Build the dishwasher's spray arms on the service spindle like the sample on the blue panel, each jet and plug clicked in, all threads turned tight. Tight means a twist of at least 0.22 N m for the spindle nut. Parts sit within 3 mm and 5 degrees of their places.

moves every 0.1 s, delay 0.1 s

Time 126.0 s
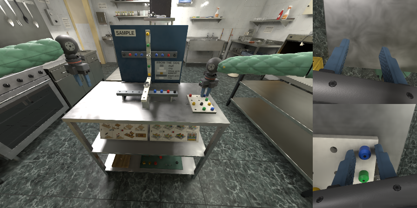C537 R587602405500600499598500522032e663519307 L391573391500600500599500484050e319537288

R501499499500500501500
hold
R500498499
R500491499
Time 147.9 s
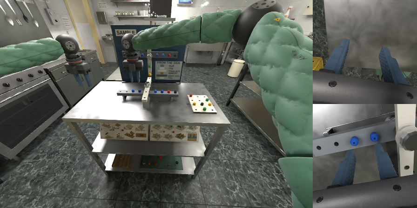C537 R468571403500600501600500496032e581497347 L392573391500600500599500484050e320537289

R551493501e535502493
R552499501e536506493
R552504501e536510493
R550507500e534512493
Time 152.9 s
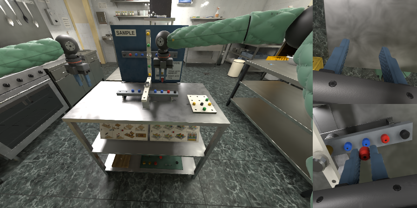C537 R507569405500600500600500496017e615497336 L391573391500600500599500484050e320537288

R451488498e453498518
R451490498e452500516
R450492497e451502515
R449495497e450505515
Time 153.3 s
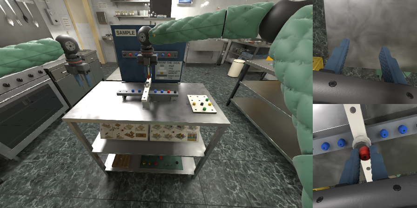C537 R484565404500600500600500496017e597494342 L392573391500600500599500484050e320536288

R448499497e448507515
R449505497e448511514
R454511498e451514512
R460519498e456518512
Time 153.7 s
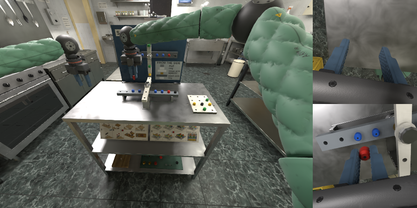C537 R462566404500600500600500496017e578495346 L392574391500600500599500484050e320537288

R469525498e464521512
R480529498e473522511
R489528498
R496522498
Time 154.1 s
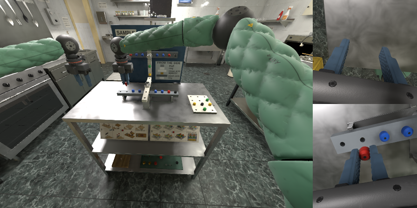C537 R450578403500600500600500496017e565500350 L392574391500600500599500484050e321536289

R499513499
R501505499
hold
hold
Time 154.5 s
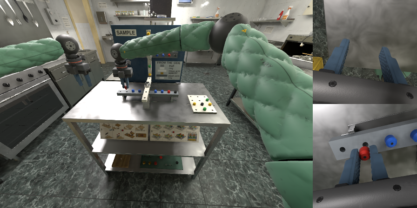C537 R449584403500600500600500496017e563504351 L392573391500600500599500484050e320536288

hold
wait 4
R501503498
R501507498
R502509499
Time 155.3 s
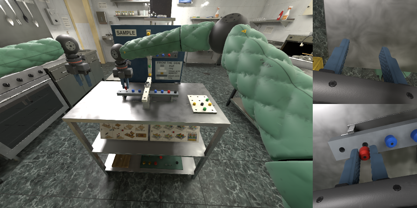C537 R449585403500600500600500496017e563504352 L392573391500600500599500484050e320537289

R501509499
R501510499
R501510499
R501510499
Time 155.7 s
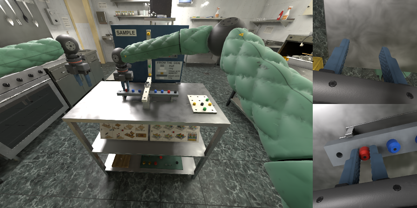C537 R449590403500600500600500496017e563506352 L392574391500600500599500484050e320537288

R501509499
R501509499
hold
R501505499e491506502
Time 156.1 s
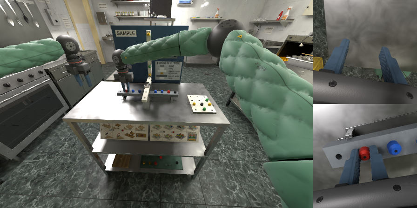C537 R449590404500600500600500496017e563508354 L392574391500600500599500484050e320537289

R501501499
R501498499
R501496499
R501495498
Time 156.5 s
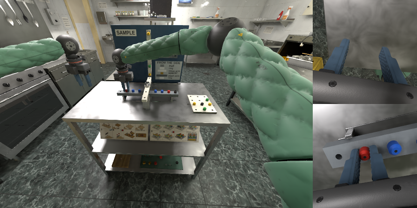C537 R449590404500600500600500496017e562506352 L392574391500600500599500484050e321537289

hold
hold
R501497498500500500515
hold
hold
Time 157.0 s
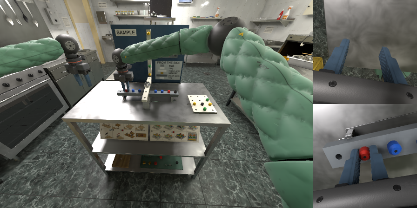C537 R449590403500600500600500496017e563506352 L392573391500600500599500484050e320536288

hold
R501498499
R501496499
R501487499
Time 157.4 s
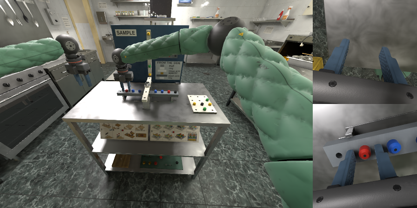C537 R449589403500600500600500496032e563506352 L392573391500600500599500484050e320536289

R503478499
R507469498
R513463496
R524465495e514487494
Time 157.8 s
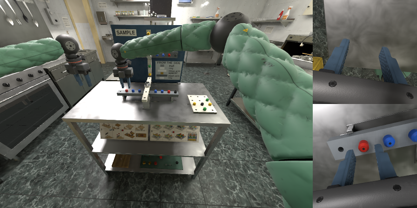C537 R450581403500600500600500496032e565503351 L392573391500600500599500484050e320536288

R534471494
R543478492
R550485490
R552493489e540498492
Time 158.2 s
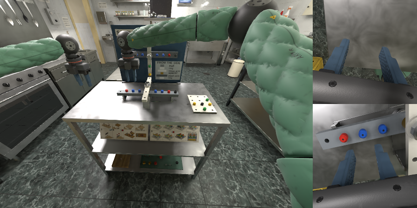C537 R464569401500600500600500496032e578495347 L392573391500600500599500484050e321536289

R554497489e542499490
R554500489e542503490
R554504490e542507490
R554507490e541509489
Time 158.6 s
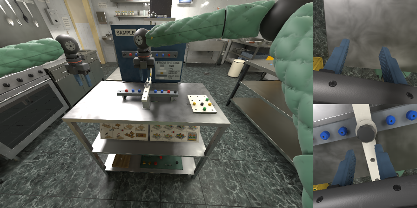C537 R489568396500600500600500496032e605493339 L392573391500600500599500484050e320537288

R552508490e540510488
R552509490e539512487
R552509490e539513486
R553510489e539513484
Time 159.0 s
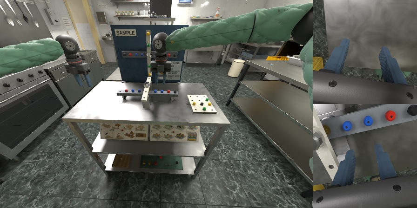C537 R508572393500600500600501496032e619495333 L392573391500600500599500484050e320537288

R553511489e538514483
R552512490e536515482
R552513490e536516480
R552514490e535517479
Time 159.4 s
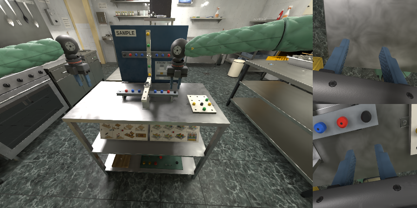C537 R531577388500600500600500496032e638500323 L391574391500600500599500484050e319537288

R550514490e532518479
R551515490e532518477
R551517490e531520477
R549519491e528521478
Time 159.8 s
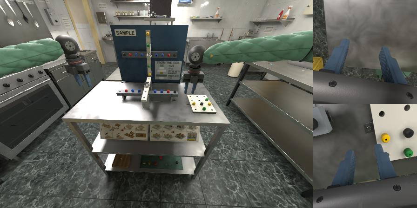C537 R553584384500600500600500496032e655507311 L391573391500600500599500484050e319537289

R544523491e524521481
R532523493e515518489
R521523495e508514496
R510521498
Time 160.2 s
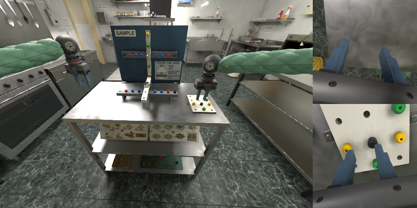C537 R571594381500600500600500496032e666516300 L391573391500600500599500484050e319537289

R502516499
R500509499
hold
hold
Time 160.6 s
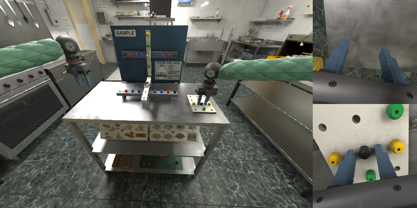C537 R573602381500600500600500496032e668519300 L391574391500600500599500484050e319537289

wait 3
R500499499
hold
R500499499
hold
hold
R501499499500500500468
hold
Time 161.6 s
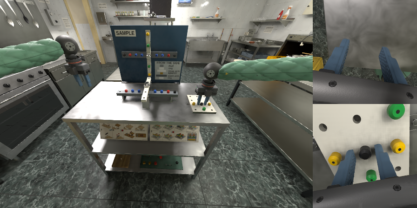C537 R573602381500600500600500496032e668519300 L391573391500600500599500484050e319537289

hold
hold
hold
hold
R500494499
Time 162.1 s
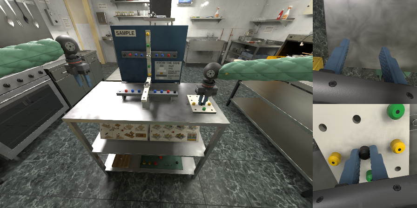C537 R573602381500600500600500496017e668519300 L391573391500600500599500484050e319537289

R500485499
R496477500
R489471501e489487509
R478470503e481482516
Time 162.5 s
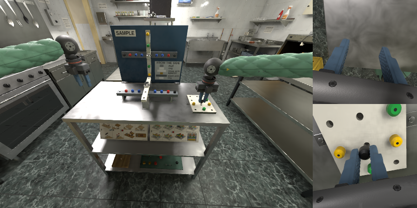C537 R572595381500600500600500496017e667517300 L391573391500600500599500484050e319537289

R466471505e474481524
R457474506e468482530
R453476507e465483532
R452479507e463485532
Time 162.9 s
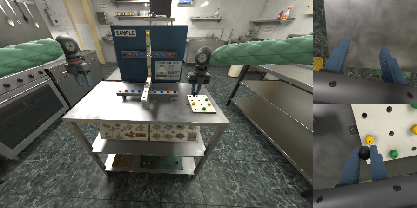C537 R556583384500600500600500496017e658508307 L391573391500600500599500484050e319537289

R451481507e462486531
R452483507e459487531
R451484507e458489530
R450485507e456490529
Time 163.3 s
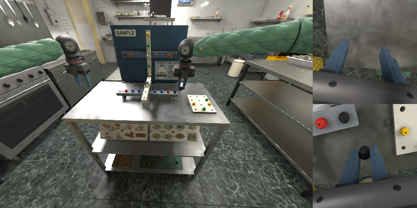C537 R535575387500600500600500496017e643501319 L391573391500600500599500484050e319537288

R450487507e455492528
R451487507e455495527
R451488507e454495525
R450488507e452496524
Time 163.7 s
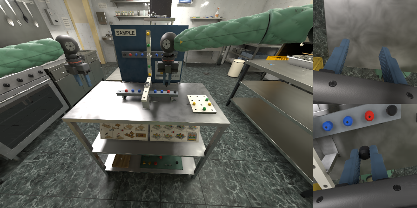C537 R513570391500600500600500496017e625496329 L391573391500600500599500484050e320537288

R450488508e450497523
R450490507e450499521
R450491507e449501520
R449492507e448503519
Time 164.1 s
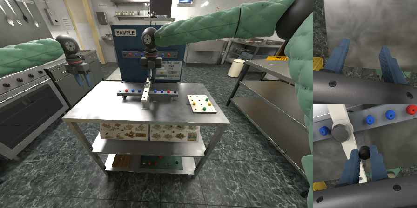C537 R490566395500600499600500496017e606492338 L391573391500600500599500484050e320537288

R450493508e447504517
R451496508
R451498507
R450502507e445513514
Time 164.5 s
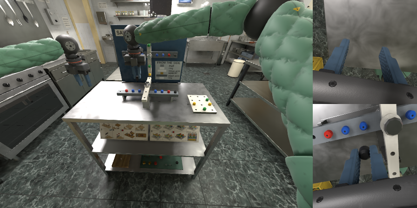C537 R465564399500600499600500496017e579493345 L392573391500600500599500484050e320537289

R451505507e444513512
R453511506e446517511
R459519505e452522510
R468525504
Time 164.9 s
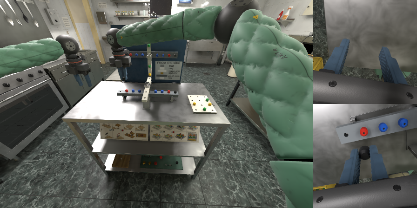C537 R447569402500600499600500496017e563495348 L392574391500600500599500484050e321537289

R478529503
R488527502
R495521500
R499513499
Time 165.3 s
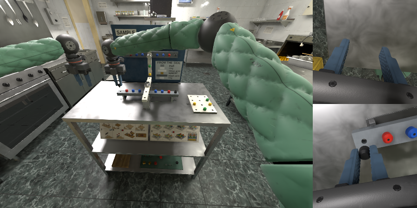C537 R438581404500600500600500496017e553503351 L392573391500600500599500484050e321536289

hold
hold
hold
hold
hold
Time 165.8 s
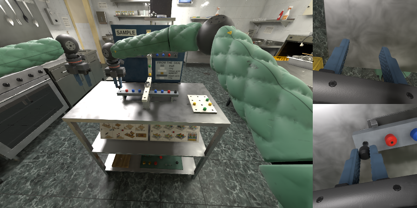C537 R437583404500600500600500496017e552505352 L392573391500600500599500484050e321536289

R502498499
hold
R502498499
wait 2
R501504498
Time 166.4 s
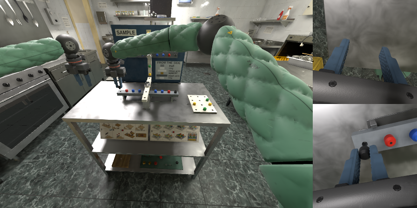C537 R438583404500600500600500496017e552505352 L392573391500600500599500484050e321536289

R501508498
R501510499
R501509499
R501510498e491510503
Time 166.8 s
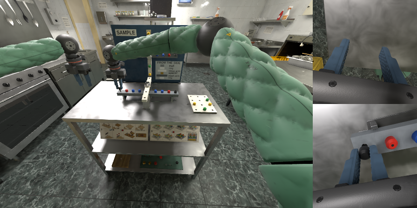C537 R438586404500600500600500496017e552507352 L392573391500600500599500484050e321536289

R501510498
R501509498
R501510499
hold
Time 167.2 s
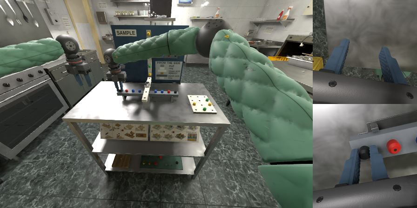C537 R438590404500600500600500496017e552508353 L392573391500600500599500484050e320537289

hold
R501506499
R501502499
R501499499
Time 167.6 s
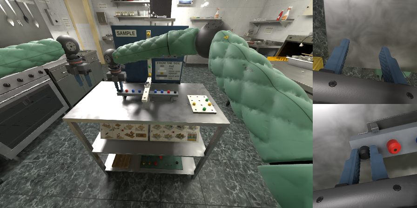C537 R438590404500600500600500496017e551508353 L392574392500600500599500484050e320537290

R501497499
hold
hold
hold
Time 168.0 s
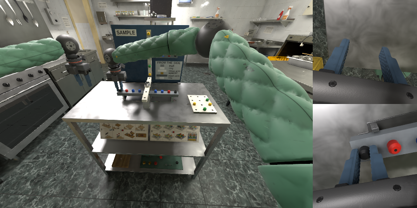C537 R438590404500600500600500496017e552508352 L392574391500600500599500484050e321536289

R501497498
R501497498
hold
hold
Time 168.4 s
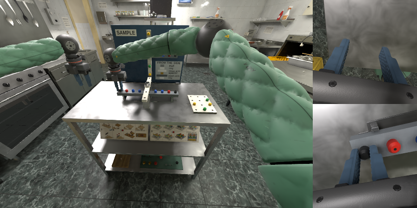C537 R438589404500600500600500496017e552507352 L392573391500600500599500484050e321536289

R501493498
R501488498
R501486499
R501487499
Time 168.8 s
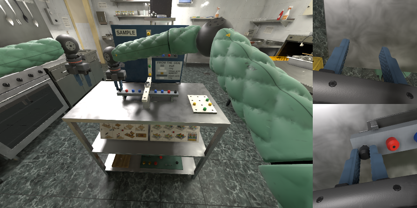C537 R438587403500600500600500496017e552506352 L392573391500600500599500484050e321536288

R501491499
hold
hold
hold
hold
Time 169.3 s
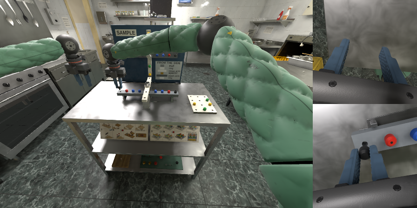C537 R438584403500600500600500496017e552505352 L392574391500600500599500484050e321536289

R501499499
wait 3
R502497499
hold
R501501499
R501507499
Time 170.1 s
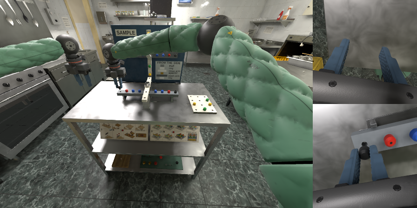C537 R438584404500600500600500496017e553505352 L392573391500600500599500484050e321536289

R501510499
R501509499
R501510499e490511503
R501510498
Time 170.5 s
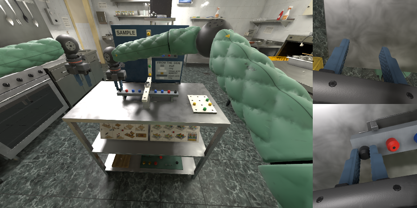C537 R438588404500600500600500496017e552507352 L392574391500600500599500484050e321536288

R501509498
R501510499
R501511499
hold
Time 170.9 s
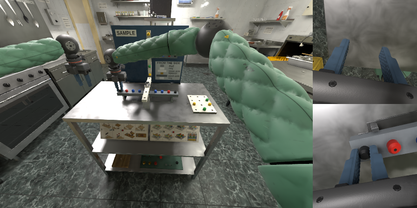C537 R438590404500600501600500496017e552508353 L392573391500600500599500484050e320537289

hold
hold
hold
R501505498
R501501498
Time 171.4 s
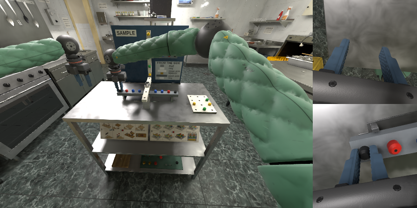C537 R437590404500600500600500496017e551508353 L392573392500600500599500484050e320537290

R501498498
R501496498
hold
hold
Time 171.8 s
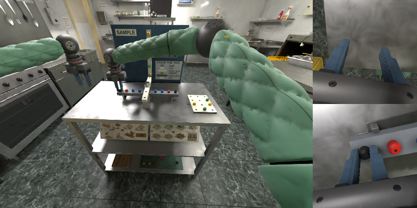C537 R438590404500600500600500496017e552508352 L392573391500600500599500484050e321536289

hold
hold
R501497498500500500515
R501498498
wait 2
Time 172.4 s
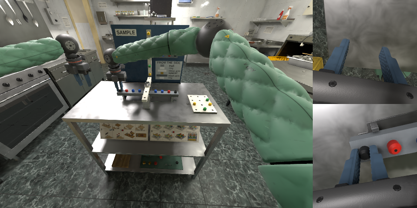C537 R438590403500600500600500496023e552508352 L392573391500600500599500484050e321536288

R501498499
R501495500
R502487500
R503479499501500500500
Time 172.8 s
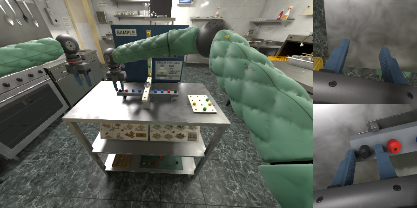C537 R438589404500600500600500496032e552507352 L392573391500600500599500484050e321536289

R507469498503500500500e499489496
R513464497504500500500e505482493
R523465496505500500500
R533471494505500500500
